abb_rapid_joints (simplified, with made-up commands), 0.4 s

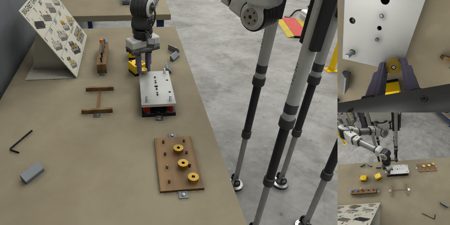R joints 56 109 -94 120 -76 77 124, 655 36 70, 0 0 -100, 88 48 0, 25. Torso joints 621. Base. Camera 688 1062 608, -10 -81 -58, -99 11 2
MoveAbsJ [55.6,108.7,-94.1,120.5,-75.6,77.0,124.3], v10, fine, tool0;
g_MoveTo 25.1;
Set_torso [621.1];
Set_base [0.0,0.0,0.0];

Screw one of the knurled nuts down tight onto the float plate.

MoveAbsJ [55.6,108.4,-94.1,120.6,-76.0,77.2,155.5], v10, fine, tool0;
g_MoveTo 35.1;
Set_torso [620.2];
Set_base [-0.2,-0.2,0.0];
